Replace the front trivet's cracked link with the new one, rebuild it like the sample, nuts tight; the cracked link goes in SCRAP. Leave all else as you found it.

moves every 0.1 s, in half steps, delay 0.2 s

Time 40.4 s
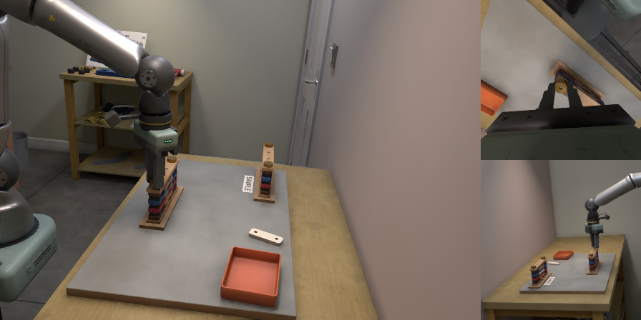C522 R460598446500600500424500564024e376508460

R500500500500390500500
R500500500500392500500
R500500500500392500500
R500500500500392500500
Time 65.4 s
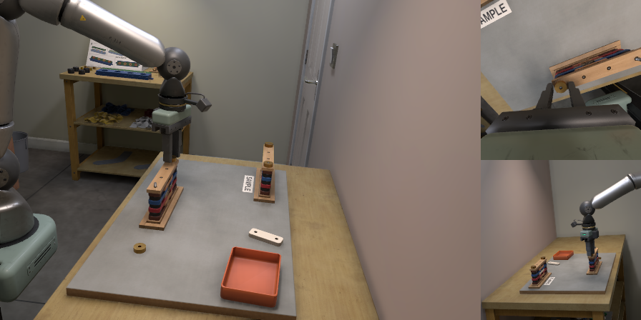C522 R463598484500600500447500415031e380509466

R500500500500604500500
R500500500500604500500
R500500500500604500500
R500500500500604500500
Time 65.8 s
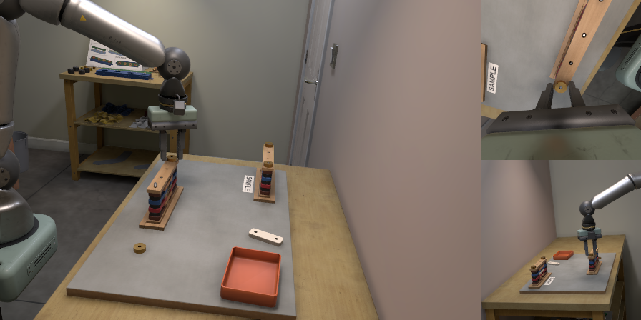C522 R463598484500600500402500479031e380509467

R500500500500604500500
R500500500500604500500
R500500500500604500500
R500500500500604500500
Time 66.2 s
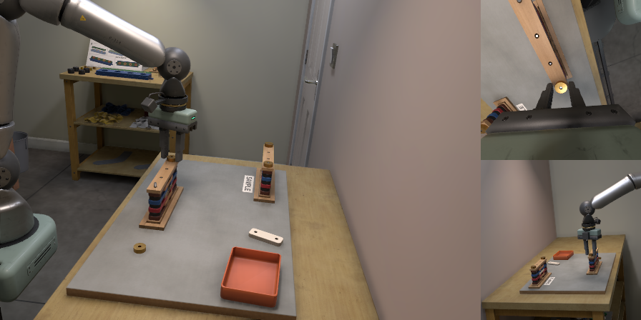C522 R463598484500600500417500556031e379509467

R500500500500604500500
R500500500500604500500
R500500500500604500500
R500500500500604500500
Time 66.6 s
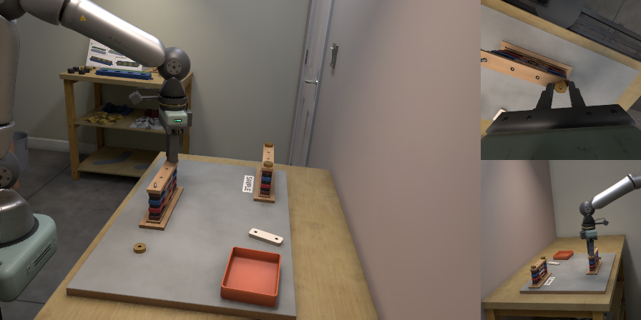C522 R463598484500600500483500599031e379509468

R500500500500604500500
R500500500500604500500
R499500502500602500500
R500500500500604500500
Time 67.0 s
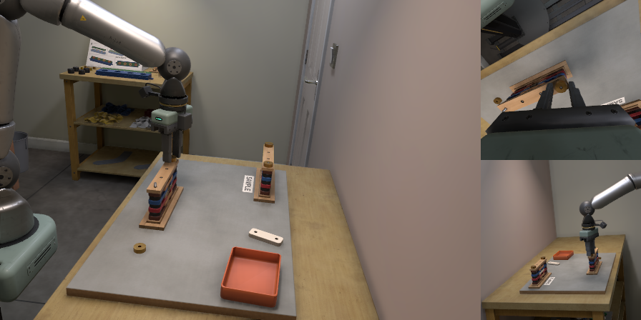C522 R463598484500600500559500581031e379509468

R500500500500604500500
R500500500500604500500
R500500500501604498500
R500500500500604500500
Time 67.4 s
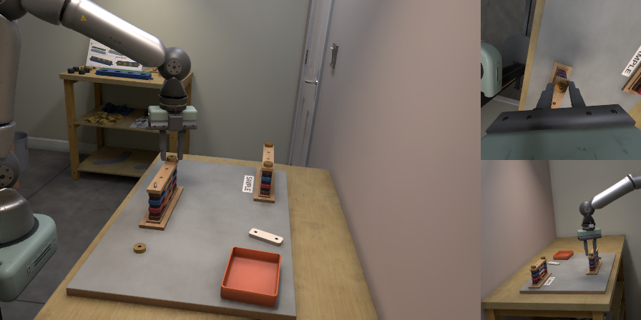C522 R463598484499600500599501514031e379509469

R500500500500596500500
R500500500498560499500
R498500499500520500500
hold
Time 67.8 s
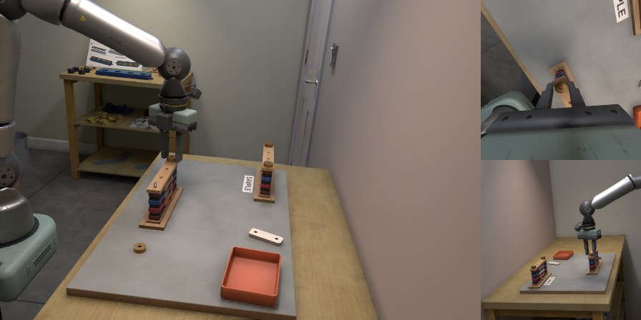C522 R463598484500600500587500450031e379509469

R501500498500500500490
R500500500
R500500500500492500500
R500500500500454500500
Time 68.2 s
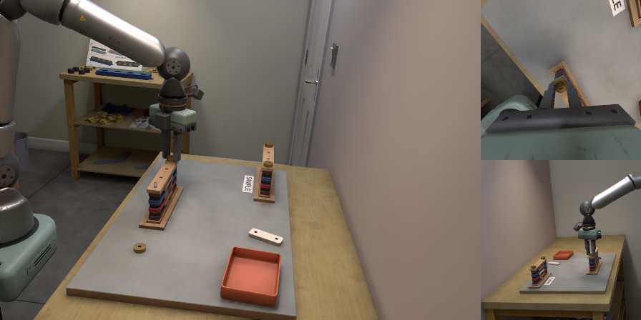C522 R463598484500600500586500449023e379509469

R500500500500416500500
R500500500500398500500
R500500500500396500500
R500500500500396500500
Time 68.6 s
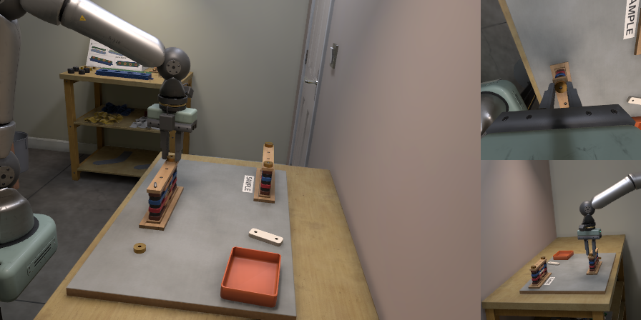C522 R463598484500600500600500501023e379509469

R500500500500396500500
R500500500500396500500
R500500500500396500500
R500500500500396500500
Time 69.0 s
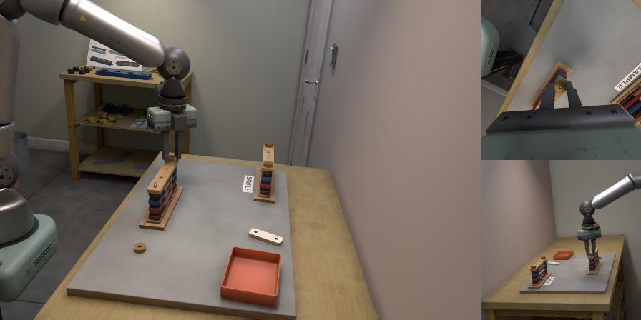C522 R463598484500600500569500572023e379509468

R500500500500396500500
R500500500500394500500
R500500500500396500500
R500500500500396500500
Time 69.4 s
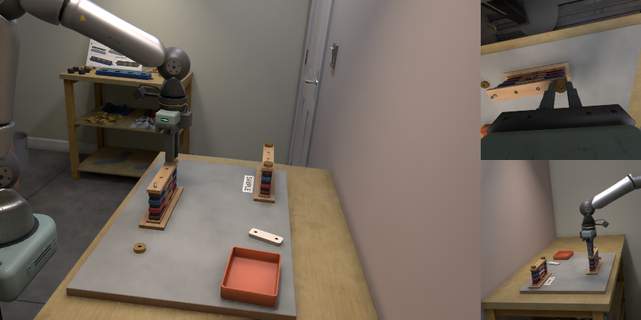C522 R463598484500600500496500600023e379509468

R500500500500396500500
R500500500500396500500
R500500500500396500500
R500500500500396500500
